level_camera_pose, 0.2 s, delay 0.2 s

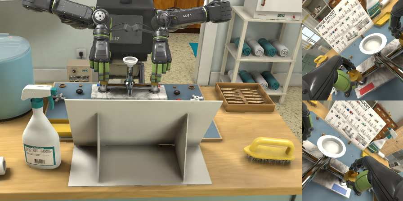R -143 643 1276, 0 100 0, 6 0 -100, 30, tips 16 25 125, 24 69 125, 5 71 125, -10 40 61, -21 40 55. L 59 643 1294, 0 100 -1, -6 1 100, 30, tips 14 -24 124, 24 -70 125, 5 -69 125, -10 -40 61, -21 -40 55. Base. Camera 744, 3 50 86, 100 -7 0
R464661569500600500506500400030t500500500i500500500m500500500r500500500l500500500 L515661573500600499494501600030t500500500i500500500m500500500r500500500l500500500 B500500500

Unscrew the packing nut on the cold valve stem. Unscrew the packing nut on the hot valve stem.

R464661569500600500574500432015t501528491i497485496m500485495r500501495l500501497 L515661573500600500427500568015t505468489i497518495m500513496r500499496l500500497
